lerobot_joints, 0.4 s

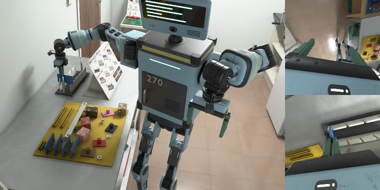R joints 99 121 -109 79 -87 73 28, 52 -770 145, 1 1 -100, -95 -33 -1, 5. L joints -27 144 38 74 133 -93 19, 479 355 505, 0 0 -100, 0 -100 0, 110. Torso joints 518. Base. Camera 1300 545 1130, -74 -40 -54, -52 85 7
{"right_j1.pos": 99.5, "right_j2.pos": 121.4, "right_j3.pos": -109.3, "right_j4.pos": 79.0, "right_j5.pos": -87.2, "right_j6.pos": 72.7, "right_j7.pos": 28.3, "right_grip.pos": 4, "left_j1.pos": -26.9, "left_j2.pos": 144.4, "left_j3.pos": 37.9, "left_j4.pos": 73.7, "left_j5.pos": 133.5, "left_j6.pos": -92.7, "left_j7.pos": 18.5, "left_grip.pos": 100, "t1.pos": 517.6, "forward.pos": 0.0, "left.pos": 0.0, "turn_left.pos": 0.0}

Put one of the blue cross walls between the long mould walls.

{"right_j1.pos": 103.4, "right_j2.pos": 119.6, "right_j3.pos": -117.7, "right_j4.pos": 75.8, "right_j5.pos": -86.7, "right_j6.pos": 67.5, "right_j7.pos": 27.2, "right_grip.pos": 0, "left_j1.pos": -26.8, "left_j2.pos": 144.4, "left_j3.pos": 37.9, "left_j4.pos": 73.7, "left_j5.pos": 133.5, "left_j6.pos": -92.7, "left_j7.pos": 18.5, "left_grip.pos": 100, "t1.pos": 517.3, "forward.pos": 0.1, "left.pos": 0.0, "turn_left.pos": 0.0}
